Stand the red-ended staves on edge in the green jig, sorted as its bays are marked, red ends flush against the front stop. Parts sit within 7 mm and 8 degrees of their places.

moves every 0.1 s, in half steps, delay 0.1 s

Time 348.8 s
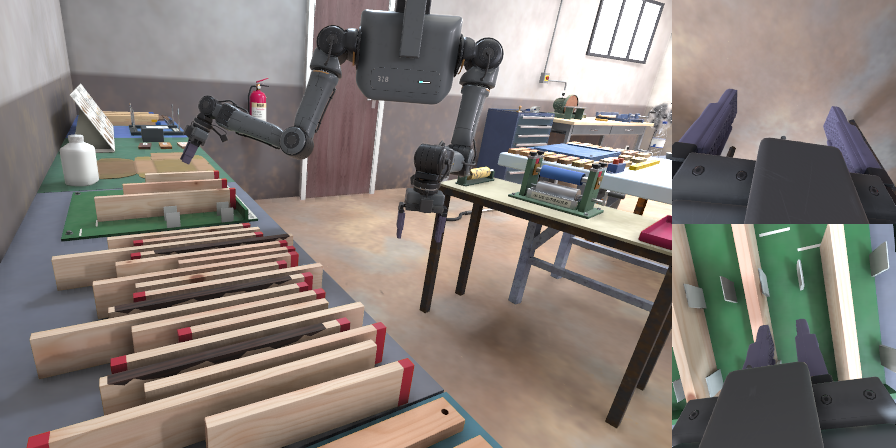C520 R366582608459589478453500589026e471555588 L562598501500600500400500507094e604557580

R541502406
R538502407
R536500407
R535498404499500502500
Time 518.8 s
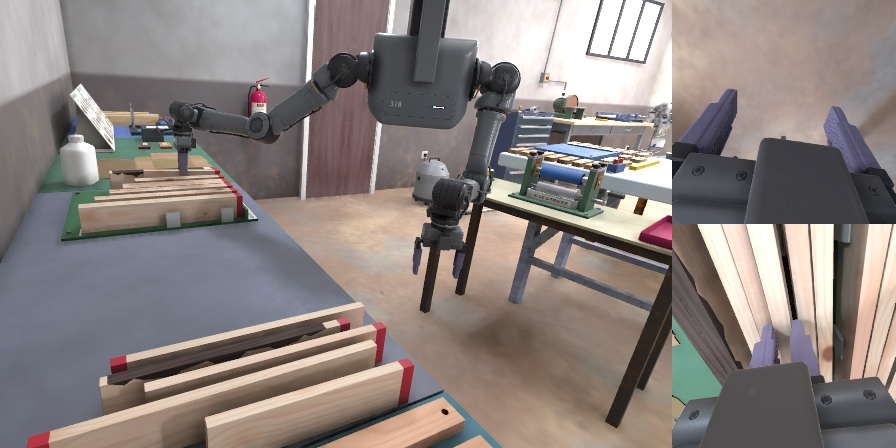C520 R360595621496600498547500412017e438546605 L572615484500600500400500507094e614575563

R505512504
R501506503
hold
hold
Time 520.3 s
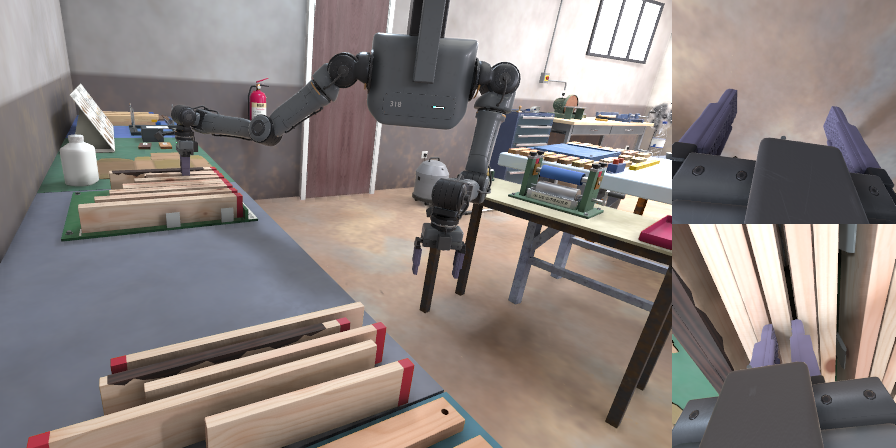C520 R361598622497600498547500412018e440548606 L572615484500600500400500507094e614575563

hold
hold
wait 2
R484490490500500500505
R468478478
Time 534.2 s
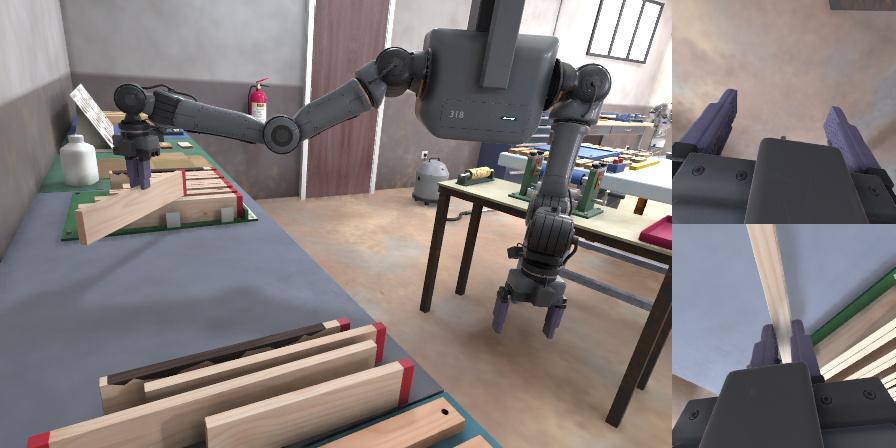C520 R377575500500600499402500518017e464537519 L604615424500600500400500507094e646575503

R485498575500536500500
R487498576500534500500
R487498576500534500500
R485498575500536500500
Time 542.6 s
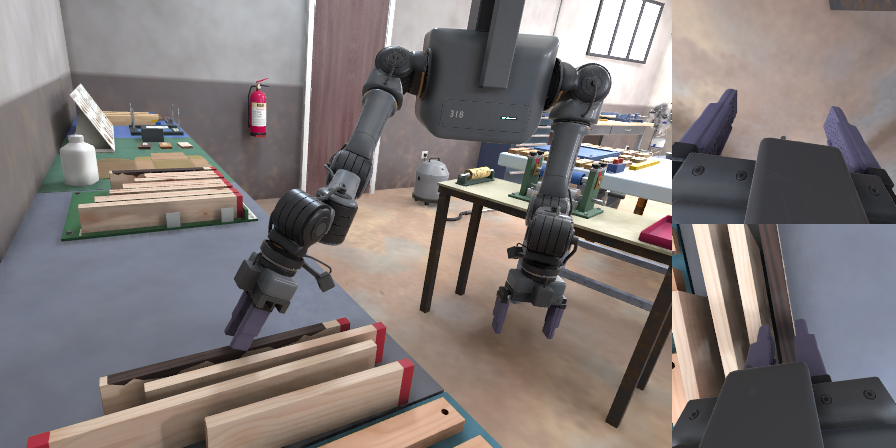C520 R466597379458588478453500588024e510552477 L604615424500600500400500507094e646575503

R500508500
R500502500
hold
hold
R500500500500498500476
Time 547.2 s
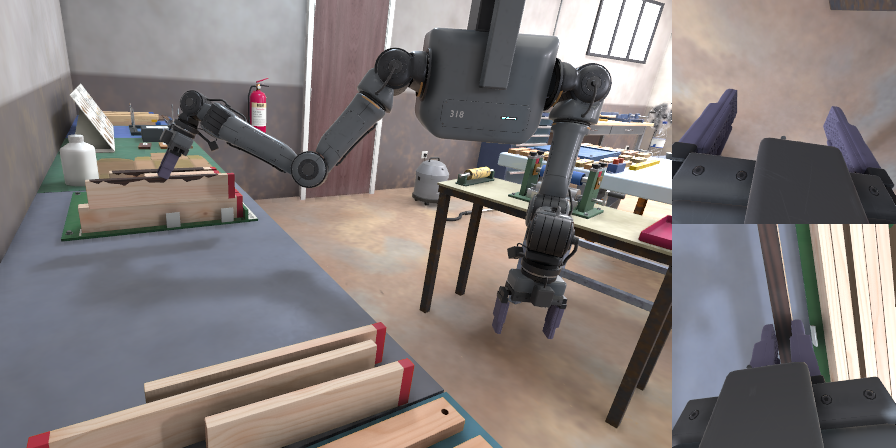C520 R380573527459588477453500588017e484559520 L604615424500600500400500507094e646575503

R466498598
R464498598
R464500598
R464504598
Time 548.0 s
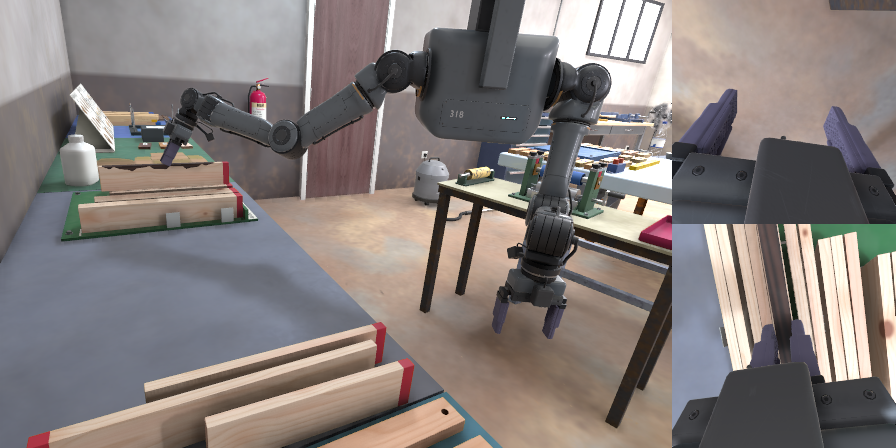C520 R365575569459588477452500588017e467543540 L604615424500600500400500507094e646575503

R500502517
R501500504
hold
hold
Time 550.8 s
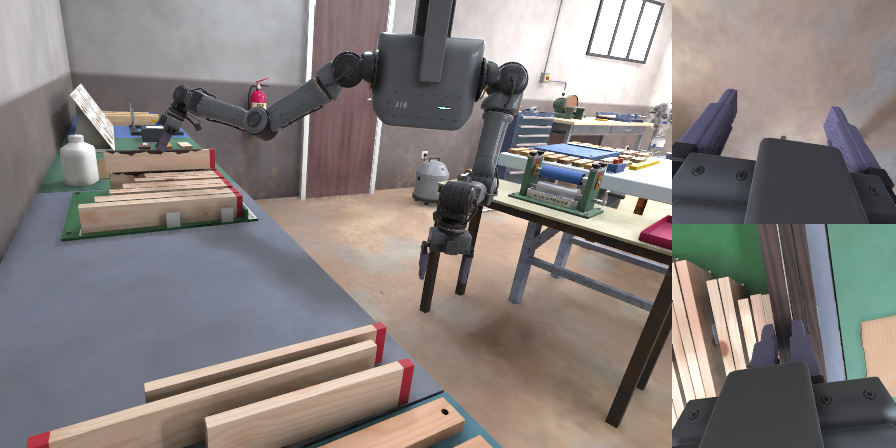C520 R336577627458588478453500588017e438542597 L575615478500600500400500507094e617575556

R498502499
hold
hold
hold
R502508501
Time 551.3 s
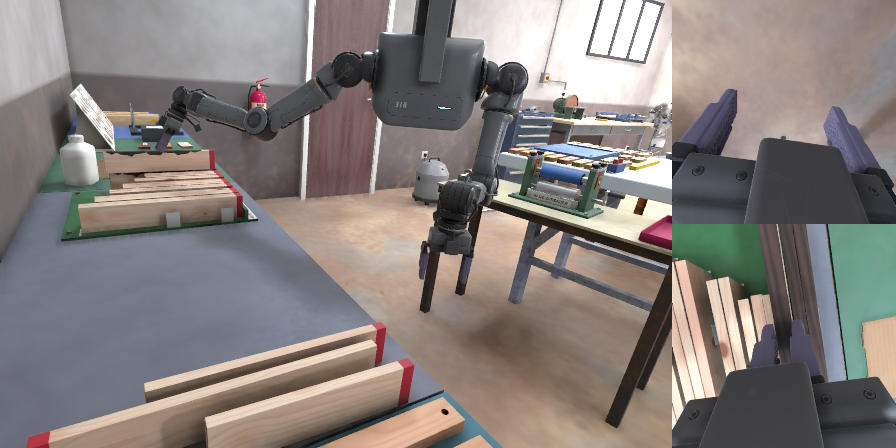C520 R336577627458588478453500588017e438542596 L575615478500600500400500507094e617575556

R504518501499500502500
R503526503
R503534503499500502500
R505550504499500502500
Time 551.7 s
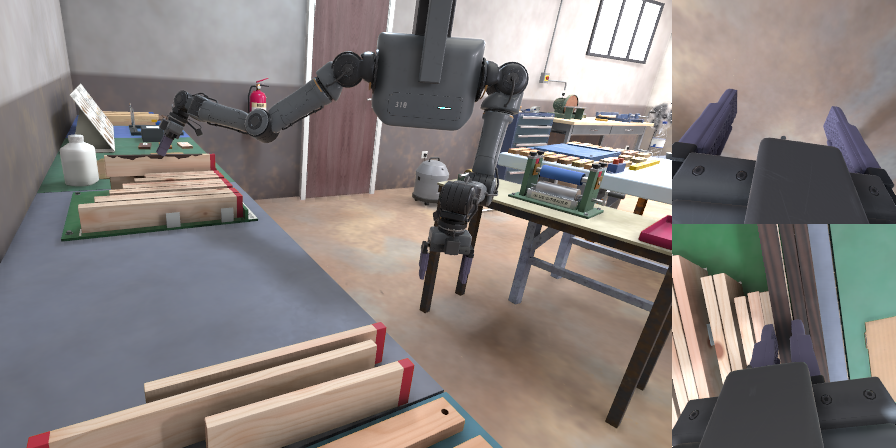C520 R337582627458588477453500588017e439543596 L575615478500600500400500507094e617575556

R507562505499500502500
R509554505499500502500
R507536505
R503520503
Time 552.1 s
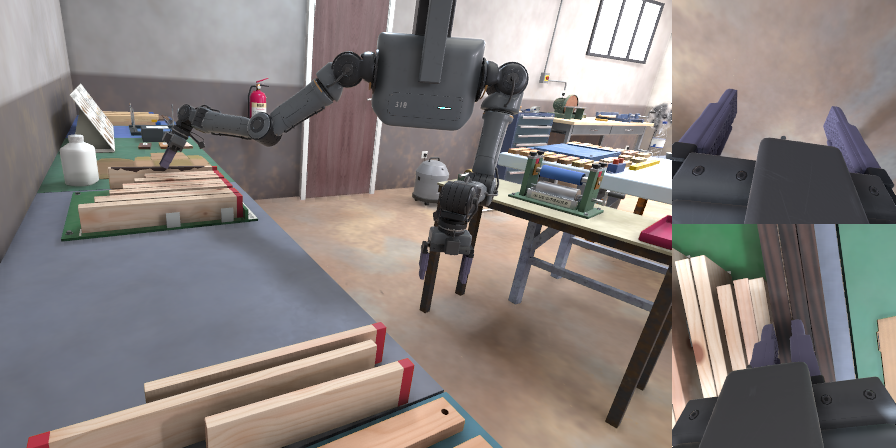C520 R338594628456587477453500588017e441546596 L575615478500600500400500507094e617575556

R501512503
hold
hold
R500498500
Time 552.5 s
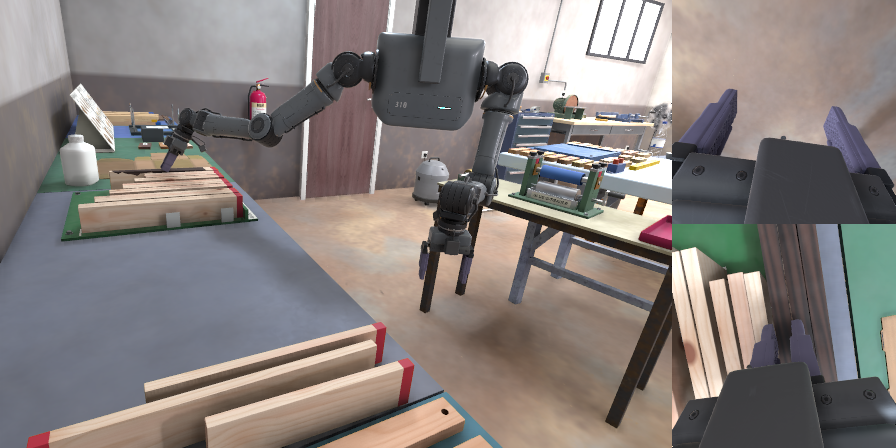C520 R339596628456587477453500588017e442547596 L575615478500600500400500507094e617575556

hold
R500500500500500500510
R500500500500500500503
hold
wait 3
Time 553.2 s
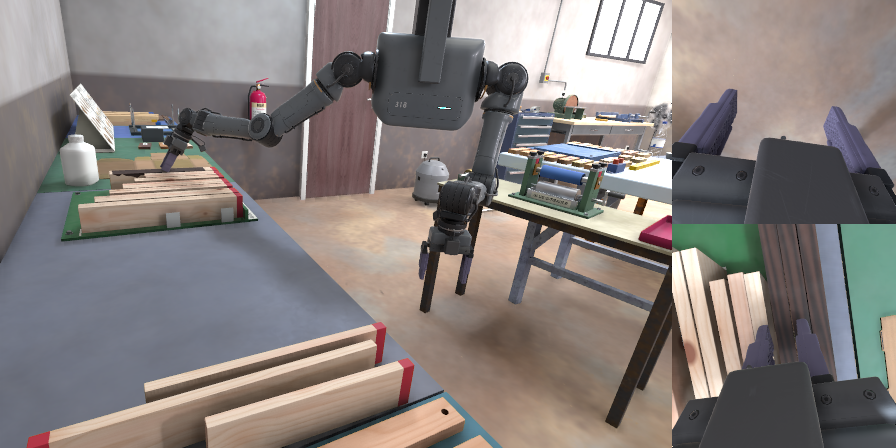C520 R339596628456587477453500588025e442547596 L575615478500600500400500507094e617575556

hold
hold
R504486499500500500506
R510468497
R518450485
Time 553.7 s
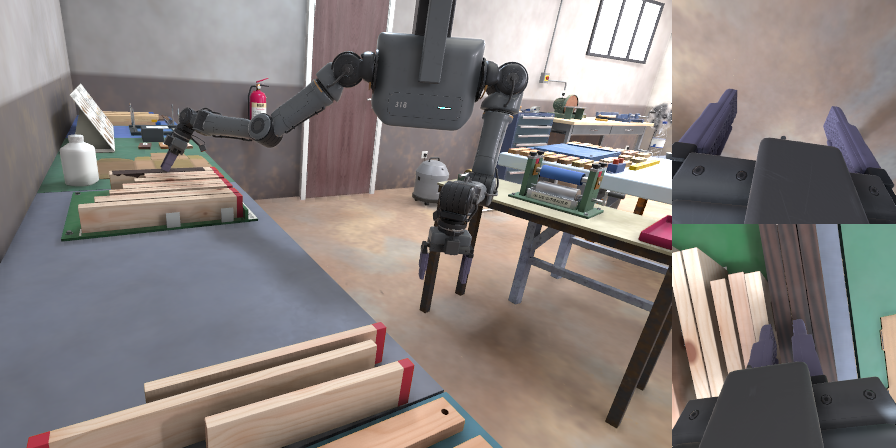C520 R339595628456587477453500588020e442547596 L575615478500600500400500507094e617575556

R529440468
R542456443
R554478422
R561492409
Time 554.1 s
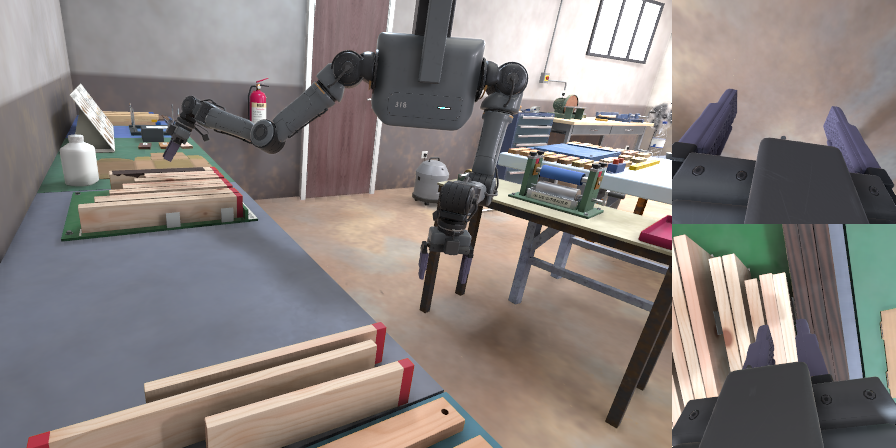C520 R345584621456587477453499588026e446552588 L575616478500600500400500507094e617575556

R561498407
R560502407
R560502407
R561502407
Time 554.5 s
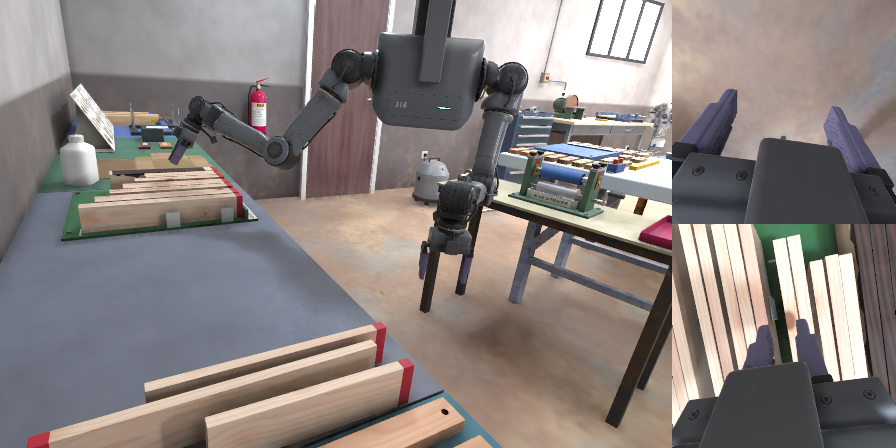C520 R359582602456587477453499588026e459563575 L575615478500600500400500507094e617575556

R561502407
R559502409
R559502409
R559502409
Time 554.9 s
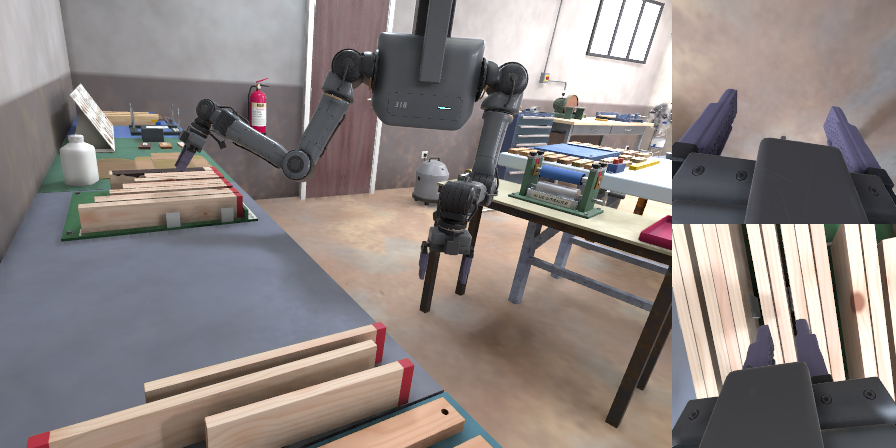C520 R372582581456587477453499588026e475570567 L575615478500600500400500507094e617575556

R557500408
R557500408
R557500408
R556500405
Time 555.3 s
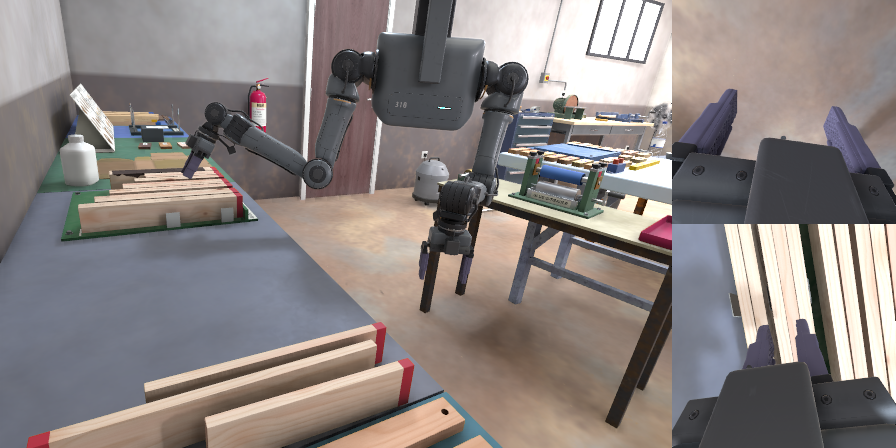C520 R385582561456587477453499588026e490575570 L575615478500600500400500507094e617575556

R555500407
R555500407
R553500407
R551500406
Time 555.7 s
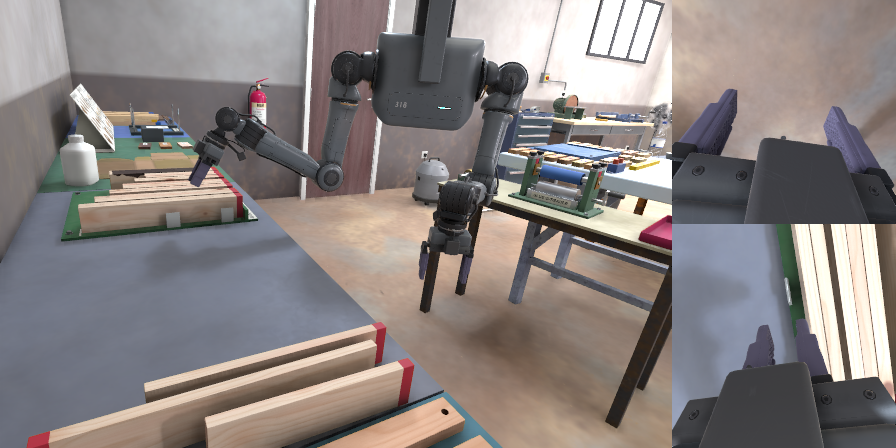C520 R398583540456587477453499588026e496578581 L575615478500600500400500507094e617575556

R552500404
R552498404
R552498404
R552500404
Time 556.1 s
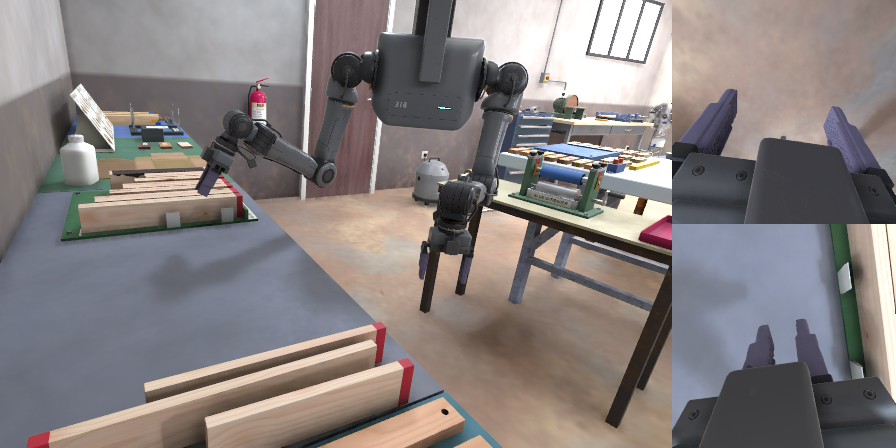C520 R410583519456587477453499588026e488576591 L575615478500600500400500507094e617575556

R549500405
R548498405
R548498403
R548498403
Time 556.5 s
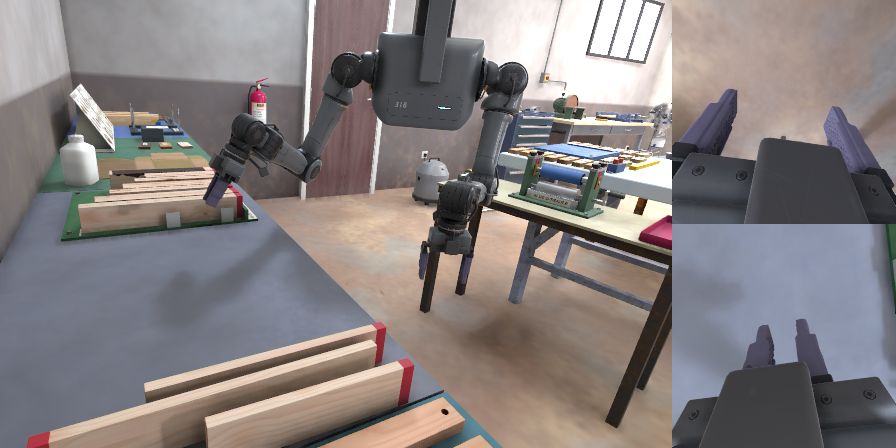C520 R422583498456587477453499588026e475572587 L575615478500600500400500507094e617575556

R548498403498500499500
R548498403
R548498403
R548498403
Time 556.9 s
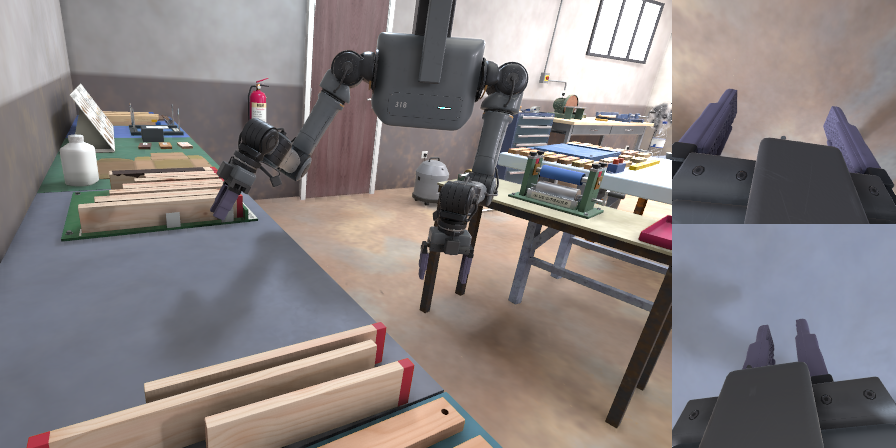C520 R433583477456587477453500589026e468567572 L575615478500600500400500507094e617575556

R548500403
R548500403501500498500
R548500403
R549508401
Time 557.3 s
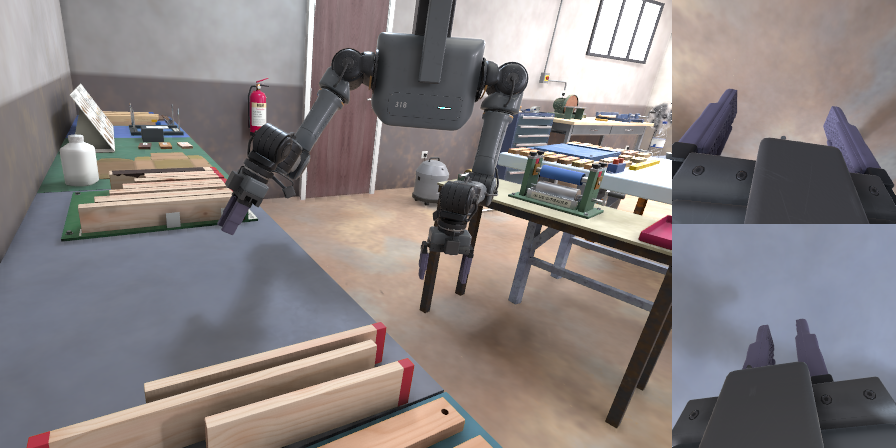C520 R443583455456587478454500589026e469561553 L575615478500600500400500507094e617575556

R548520403501500498500
R546534410
R540544421499498497500
R525540443
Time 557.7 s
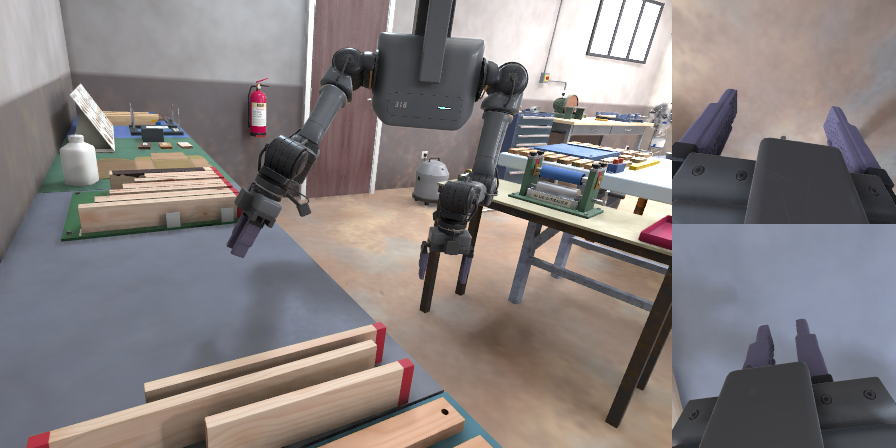C520 R454587434457588479454499589026e478553535 L575615478500600500400500507094e617575556

R513528464
R504514482501500498500
hold
hold
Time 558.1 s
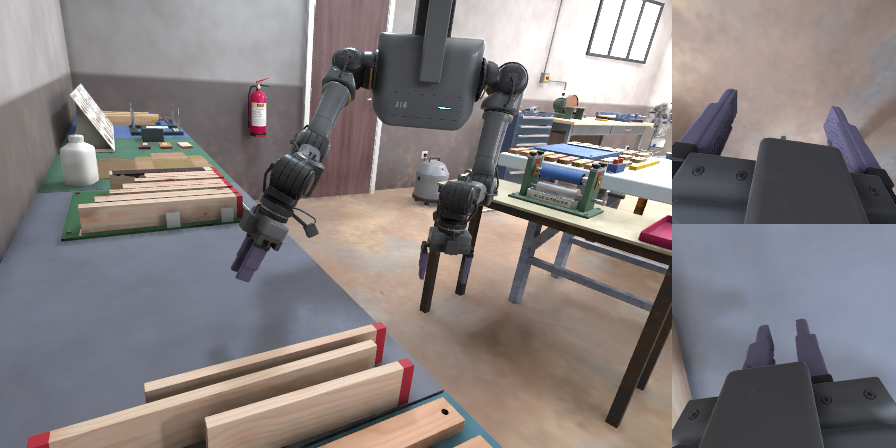C520 R458593425458588479454500589026e484548526 L575615478500600500400500507094e617575556

R499502502
hold
hold
B503502500
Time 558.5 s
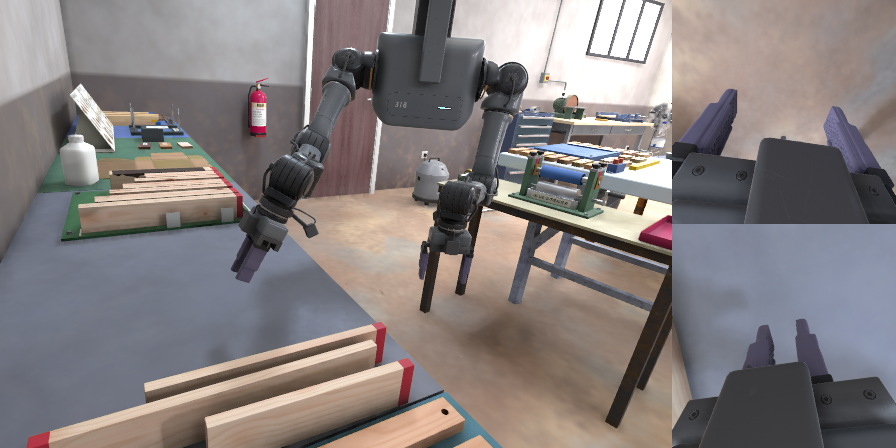C520 R458593425458588478454500589026e484548527 L575615478500600500400500507094e617575556

B512507500
B523514500
B534522500
B543527500
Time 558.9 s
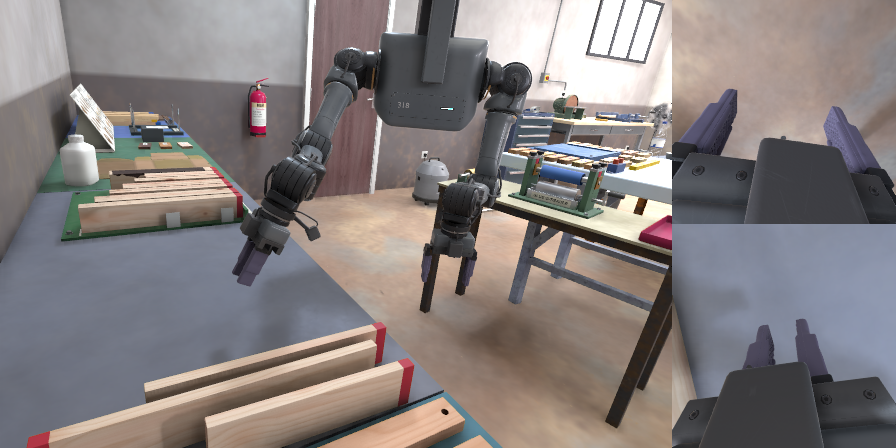C520 R460593420458588479454500589026e487548521 L577616473500600500400500507094e620575551

B548531500
B550532500
B550531499
B547529499
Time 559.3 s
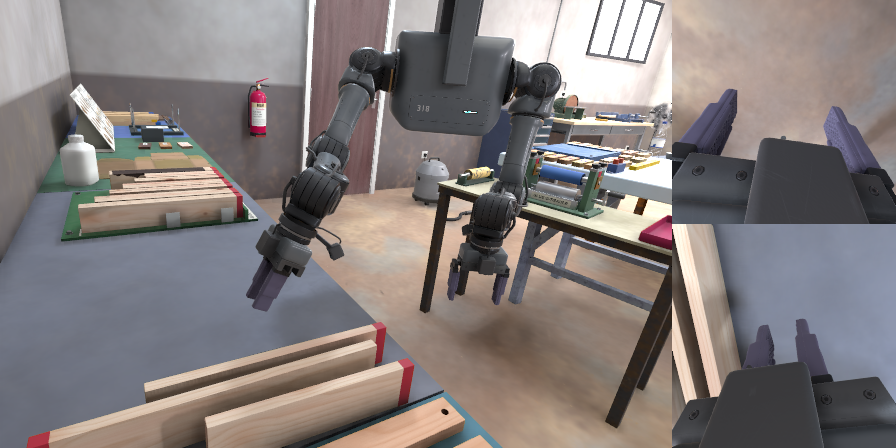C520 R472593398458588478453500589026e498548500 L589615451500600500400500507094e632575530

B540525500
B530519500
B519512500
hold
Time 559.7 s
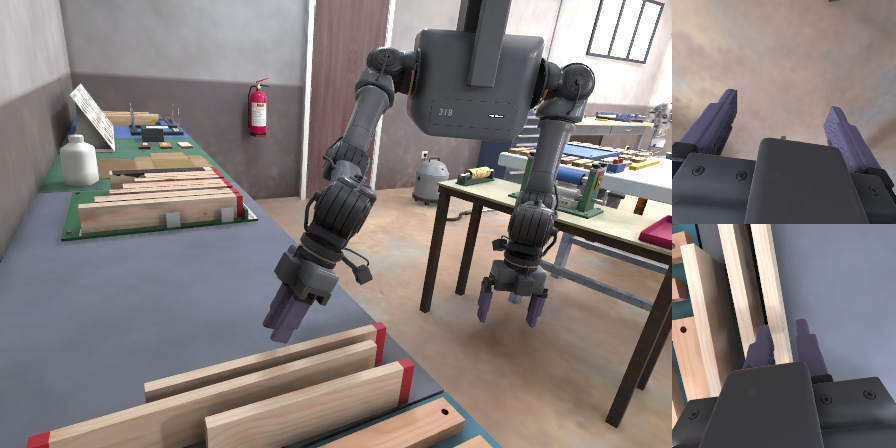C520 R482593379458588478454500589026e508548482 L600615432500600500400500507094e641575511

hold
hold
hold
hold
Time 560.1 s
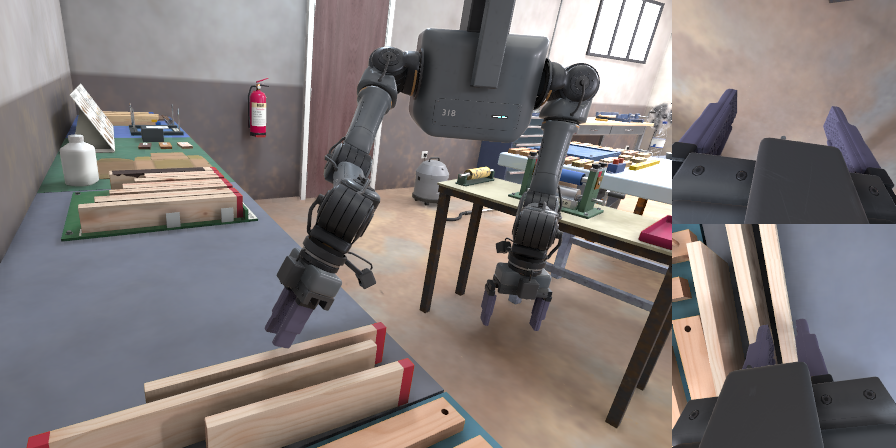C520 R482593378458588479454500589026e509548480 L600616431500600500400500507094e642575509

hold
hold
R500510500
R499518497
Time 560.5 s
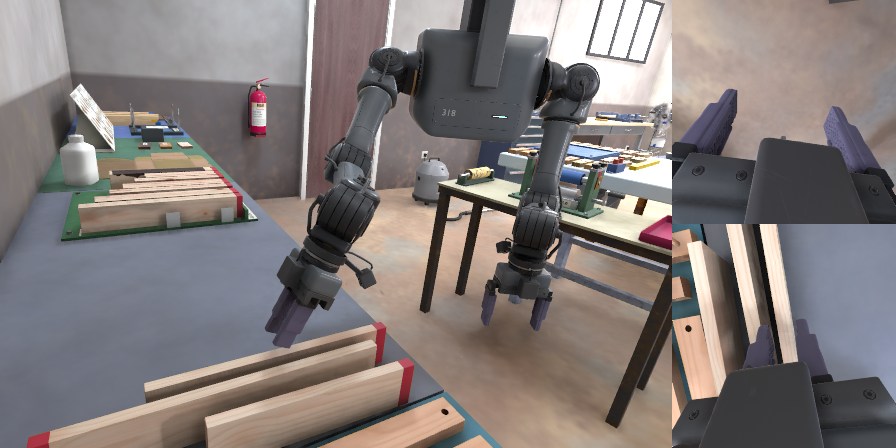C520 R482593378458588479454500589026e509548480 L600615431500600500400500507094e642575509

R499518497
R501510498
R500506500
hold
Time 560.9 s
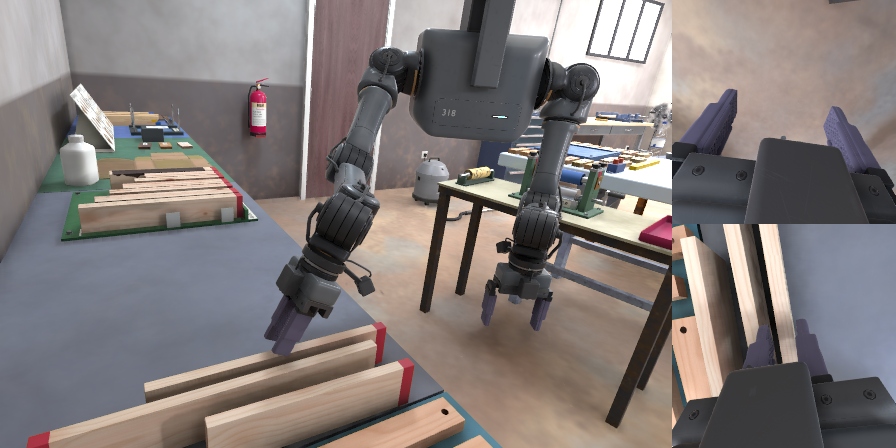C520 R482597377458588479454500589026e510548479 L600615431500600500400500507094e642575509

R500500500
hold
hold
R500502500
R500506500
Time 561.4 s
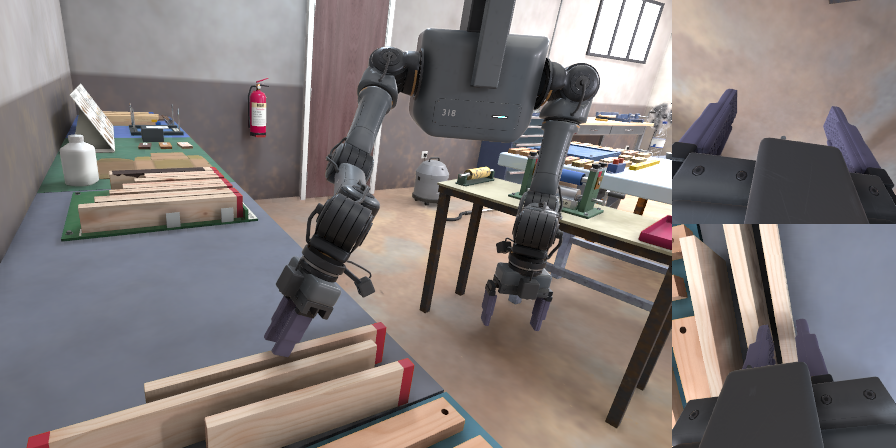C520 R482597377458588478454500589026e510548479 L600615431500600500400500507094e642575509

R500510500
R500512500
R500510500
hold
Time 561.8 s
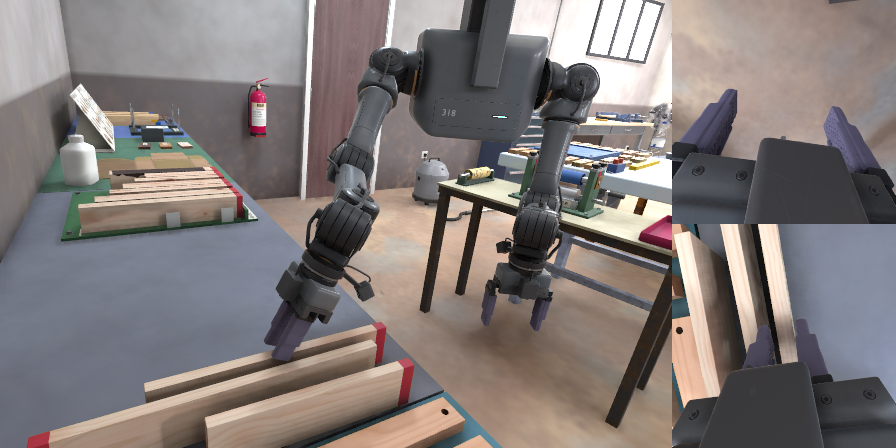C520 R482599377458588479454500589026e510548479 L600615431500600500400500507094e642575509

hold
hold
R500500500500500500474
hold
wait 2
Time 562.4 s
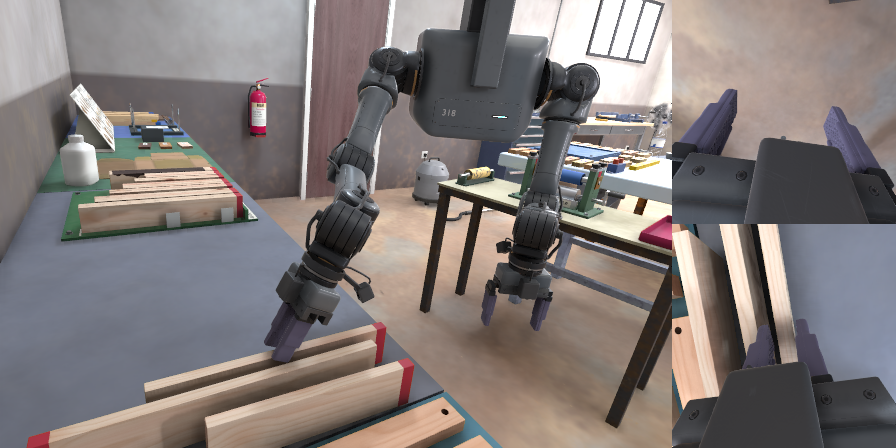C520 R482599377458588479454500589021e510548479 L600615431500600500400500507094e642575509

hold
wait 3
R497484501
R494468504
R486444514
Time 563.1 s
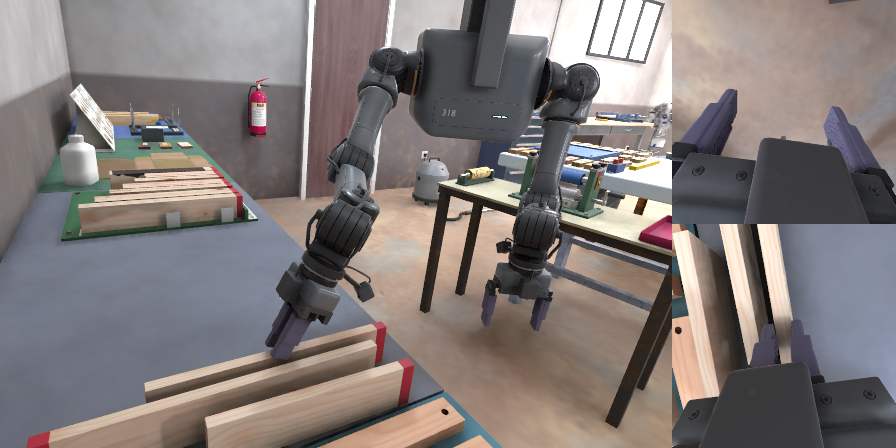C520 R482598378458588479454500589017e510548479 L600615431500600500400500507094e642575509

R479426529
R468420546
R459424560
R451440571
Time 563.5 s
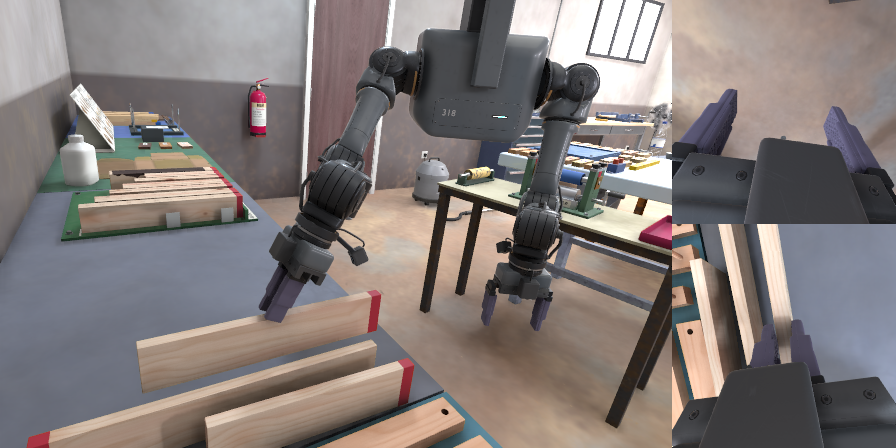C520 R478583384459588478453500589017e504550484 L600615431500600500400500507094e642575509

R445456580
R443474586
R441488587
R438496588
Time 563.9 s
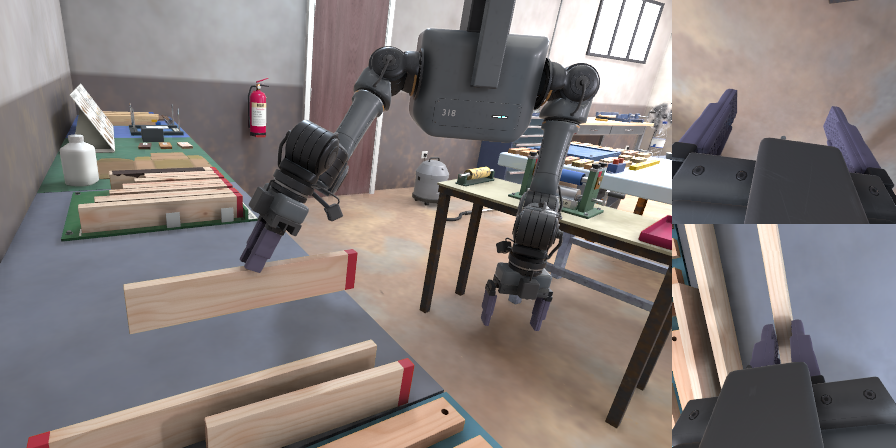C520 R467573401459588478453500588017e495556497 L600615431500600500400500507094e642575509

R438500588
R436500588
R437500586
R435500585
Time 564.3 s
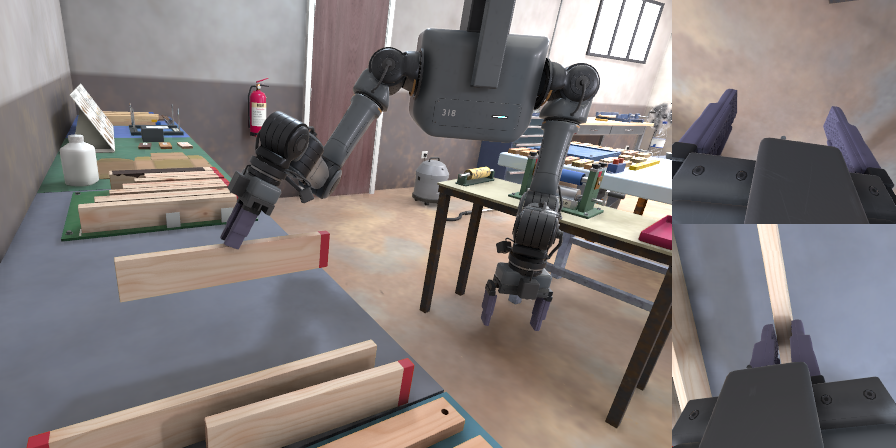C520 R453573420459588478453500588017e492563512 L600615431500600500400500507094e642575509

R435500585
R435500585
R436500583
R436498583
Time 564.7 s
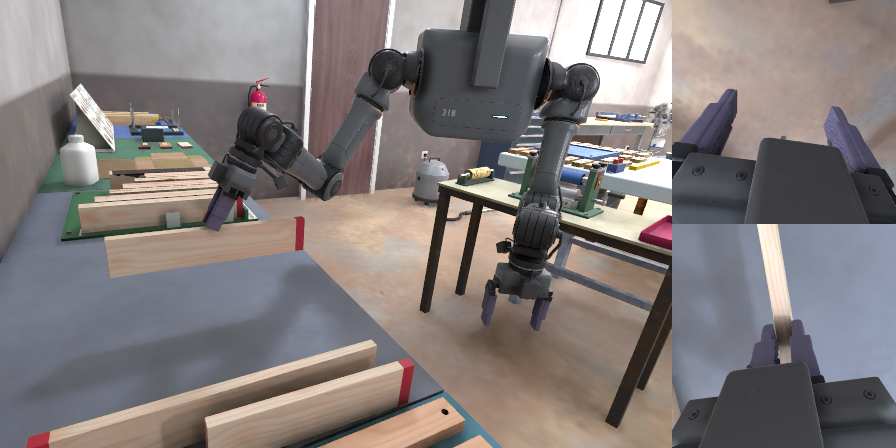C520 R439573439459588478453500588017e494567523 L600615431500600500400500507094e642575509

R434498582
R434498582
R434500582
R435500585
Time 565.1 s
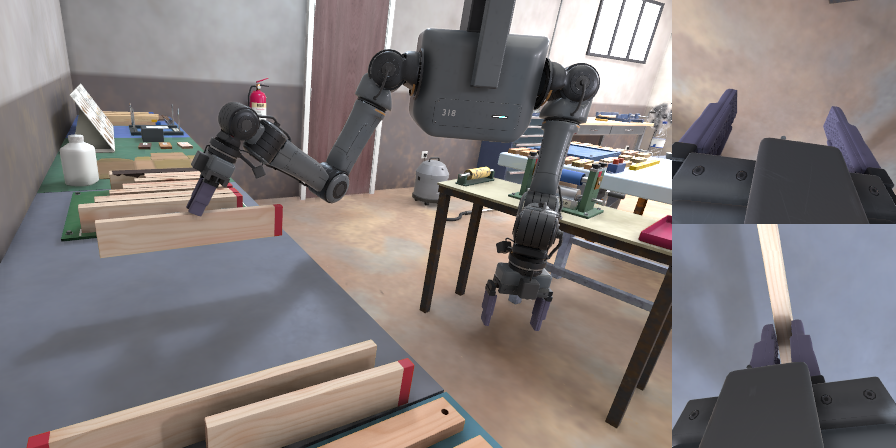C520 R424573457459588478453500588017e499570527 L600615431500600500400500507094e642575509

R439500586
R445500588
R448498590
R448498590
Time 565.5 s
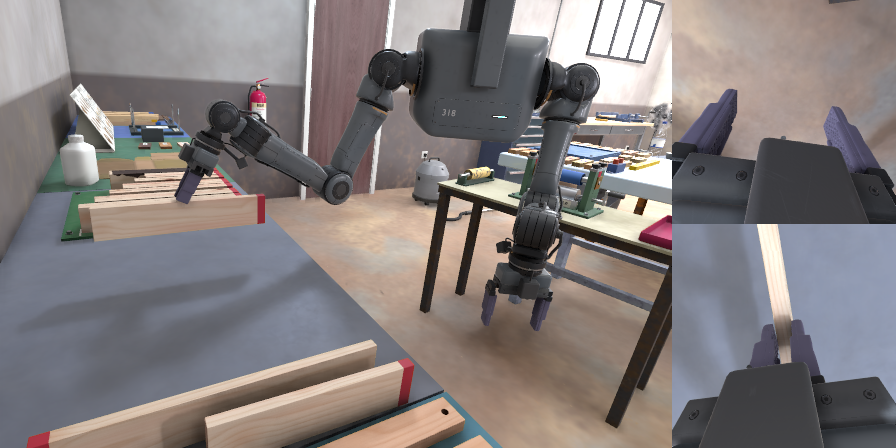C520 R411573477459588478453500588017e501571526 L600615431500600500400500507094e642575509

R448498590
R448498590
R448498592
R449498592
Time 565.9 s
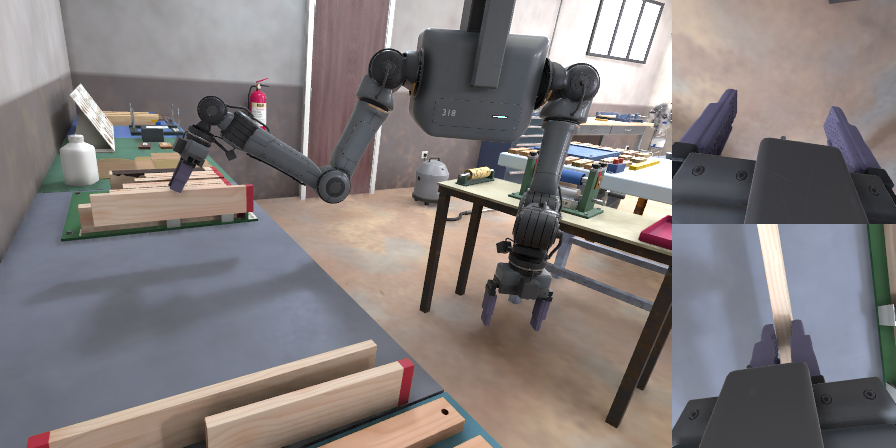C520 R399573497459588478453500588017e499570524 L600615431500600500400500507094e642575509

R453498594500500500500
R455498594
R456498597
R458498598
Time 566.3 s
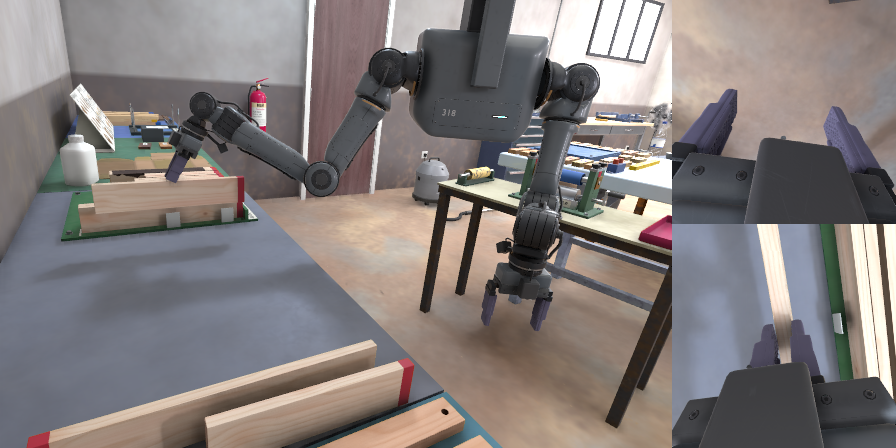C520 R389573518459588478453500588017e491566523 L600615431500600500400500507094e642575509

R458498598
R457498595
R457498595
R456500597
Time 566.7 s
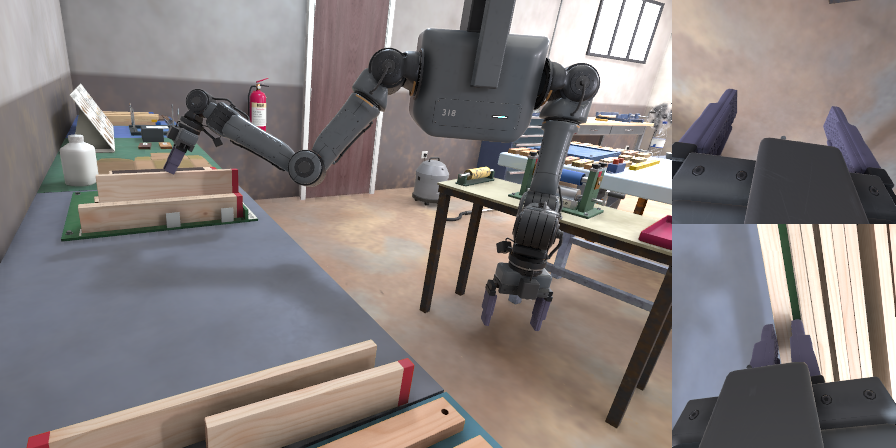C520 R379573539459588478453500588017e481560527 L600615431500600500400500507094e642575509

R457502595
R462504588
R468508578
R479508558
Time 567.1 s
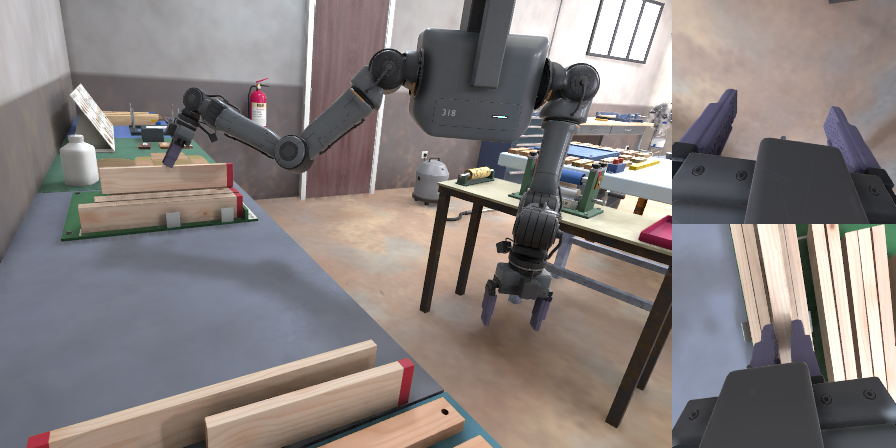C520 R370574560459588478453501588017e471553537 L600615431500600500400500507094e642575509

R491504537
R498502516
R501500504
hold
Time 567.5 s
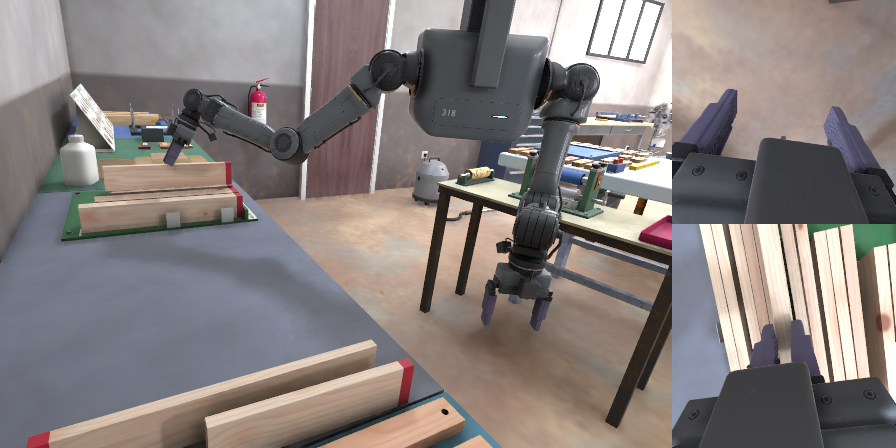C520 R367575569459588478453500588017e468549542 L600615431500600500400500507094e642575509

R500498500
R500502500
R500516500
R502530501499500502500
R503534503
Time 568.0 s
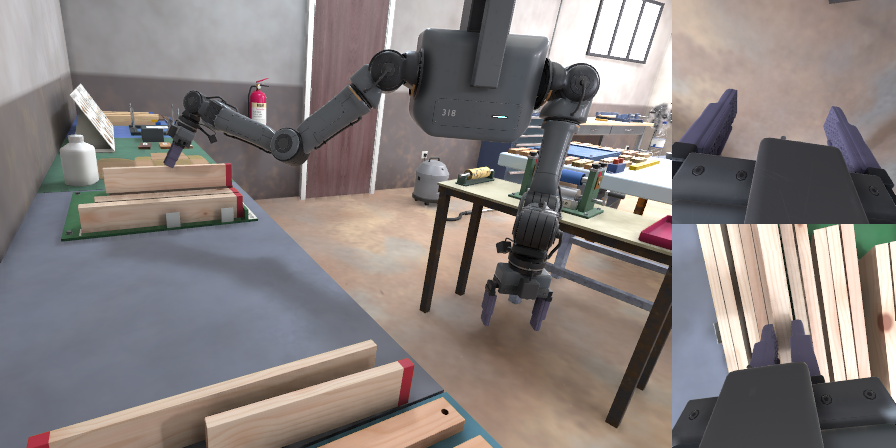C520 R367577569459588478453500588017e469550542 L600615431500600500400500507094e642575509

R502538505499500502500
R502550507499500502500
R504562506499500502500
R506554506499500502500
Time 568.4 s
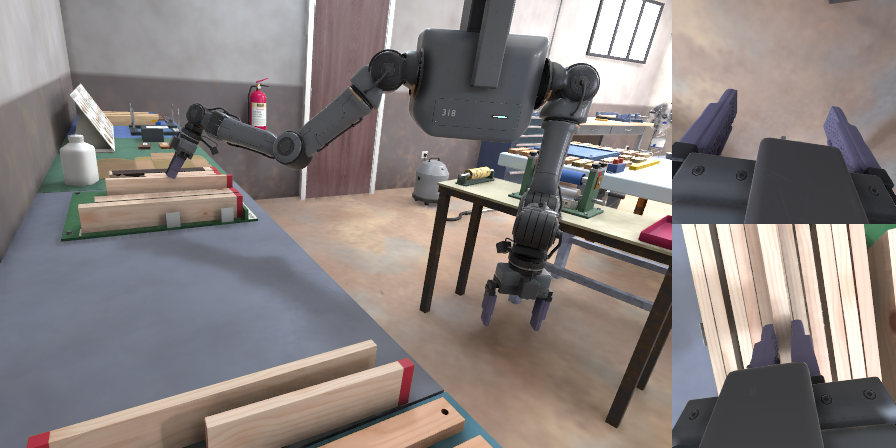C520 R368588570457587477453500588017e471552542 L600615431500600500400500507094e642575509

R507536505
R505520504
R504512501
R502506501
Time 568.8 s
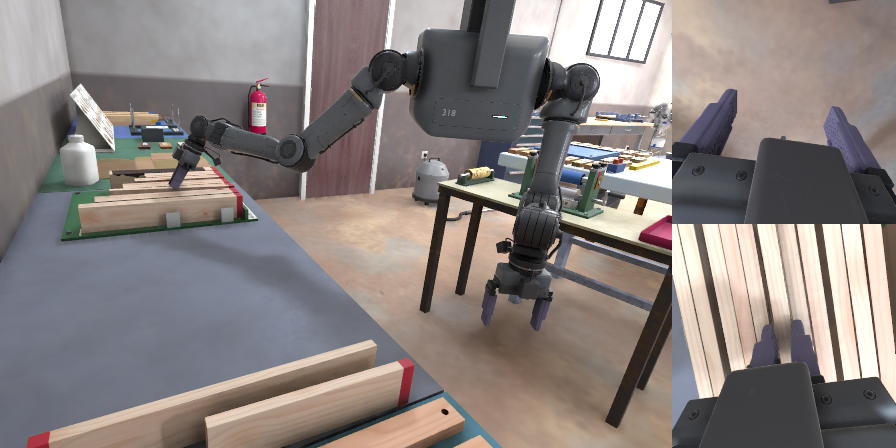C520 R369595571457587477453500588017e473554542 L600615431500600500400500507094e642575509

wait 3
R500500500500500500510
R500500500500500500503
hold
hold
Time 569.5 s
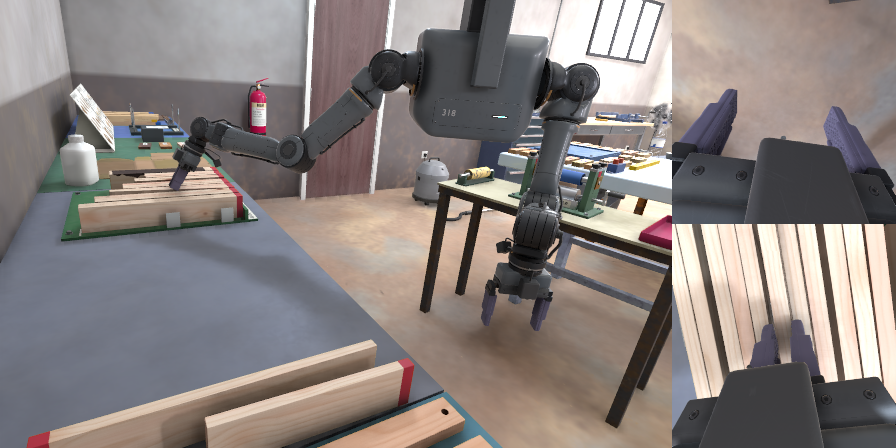C520 R369596571456587477453500588017e473554542 L600615431500600500400500507094e642575509

hold
hold
hold
R500488500500500500506
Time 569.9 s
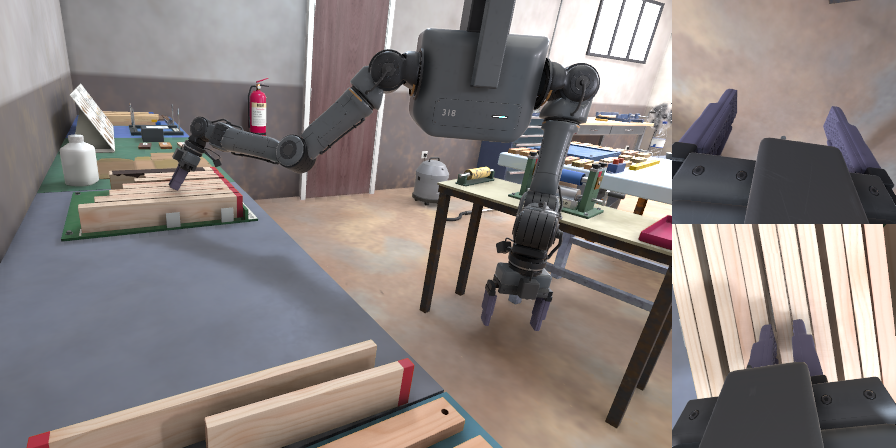C520 R369596571456587477453500588020e473554542 L600615431500600500400500507094e642575509

R503478497502498501500
R507472488506490502500
R511474474509482503500
R519484460512474507500
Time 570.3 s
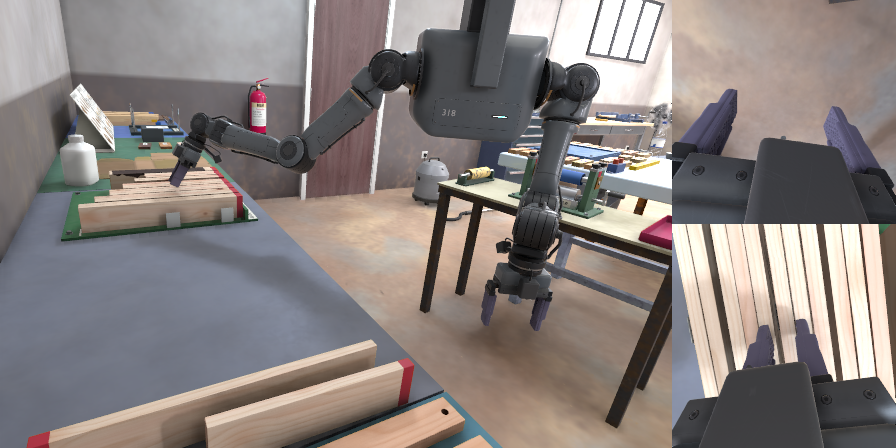C520 R370592570456587477450498587026e473555540 L600615431500600500400500507094e642575509

R524494445514470507500
R529500438514468507500
R530498436514468507500
R530498436514468509500
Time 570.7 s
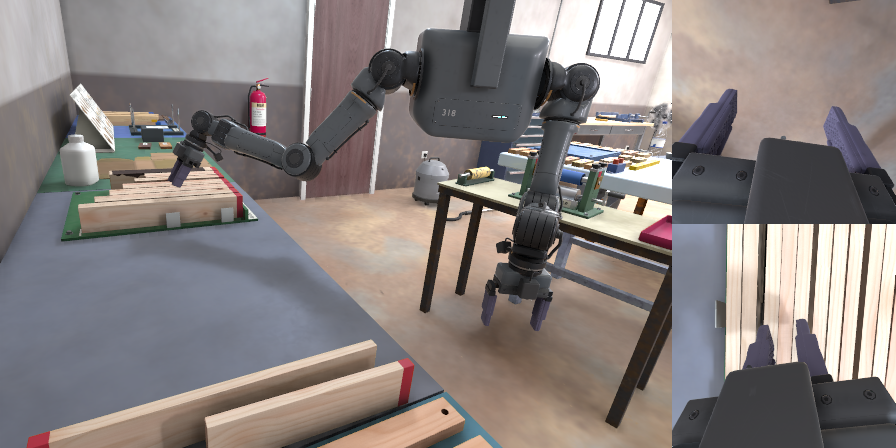C520 R375589559457587477433486573026e479559534 L600615431500600500400500507094e642575509

R530498436516468510500
R530500436516468508500
R530500436516468508500
R528498436514468507500
